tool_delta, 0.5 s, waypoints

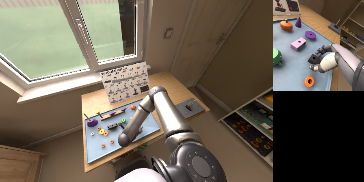R -7 692 236, -15 93 34, 91 0 41, 38, tips 13 14 104, 20 64 105, 6 65 105, -9 34 55. Base. Head -23 49. Camera 718, 0 75 66, 100 0 0

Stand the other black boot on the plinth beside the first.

R500499501500500500488t500506500i500494500m500494500r500500500 B500500500 E500500
